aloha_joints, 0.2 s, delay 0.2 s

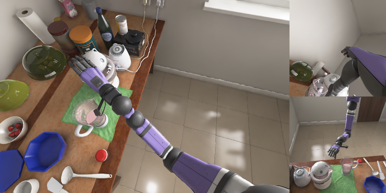R joints 27 8 116 0 -30 -2, 556 -264 1086, 74 -40 -55, 50 -22 84, 93, tips 14 -28 111, 22 123 106, 4 124 110, -12 125 106, -30 118 84. Torso joints 275. Base. Camera 216 -56 1534, 11 -38 -92, -96 -27 0
[0.464, 0.134, 2.018, 0.004, -0.515, -0.043, 1.00, 0.014, -0.028, 0.111, 0.022, 0.123, 0.106, 0.004, 0.124, 0.110, -0.012, 0.125, 0.106, -0.030, 0.118, 0.084, 0.275, 0.000, 0.000, 0.000]

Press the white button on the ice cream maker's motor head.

[0.400, 0.316, 1.849, 0.187, -0.669, -0.379, 1.00, 0.015, -0.029, 0.109, 0.022, 0.123, 0.106, 0.004, 0.124, 0.110, -0.012, 0.124, 0.106, -0.030, 0.119, 0.083, 0.275, 0.000, 0.000, 0.000]
